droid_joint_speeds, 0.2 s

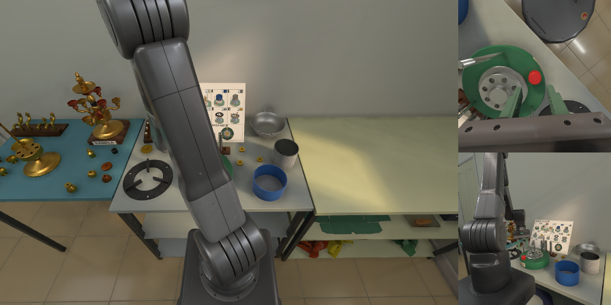R joints -33 36 115 -1 28 164, 382 133 928, 0 0 -100, -76 65 0, 42. Torso joints 535. Base. Head 0 48. Camera -91 1 1575, 67 0 -74, 0 -100 0

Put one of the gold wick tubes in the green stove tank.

[0.00, -0.03, 0.01, 0.00, 0.02, 0.00, 0.62, 0.001, 0.000, 0.000, 0.00, 0.00, 0.00]
